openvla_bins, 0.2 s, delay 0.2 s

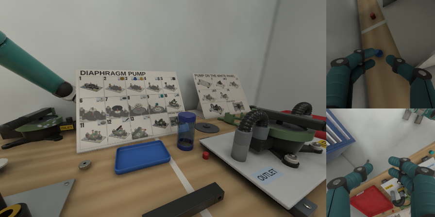R 494 -81 -60, 1 97 26, -98 -4 19, 27, tips 0 -23 146, 12 22 147, -12 22 147. L -256 30 572, 74 48 47, 10 61 -78, 18, tips 0 18 145, 12 -17 147, -12 -17 147. Base. Head 30 15. Camera 228, 0 -97 -26

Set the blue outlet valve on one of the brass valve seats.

128 128 128 128 128 128 56 128 128 128 128 128 128 128 128 128 130 129 131 128 128 128 37 128 128 128 128 128 128 128 128 128 128 128 128 128 128
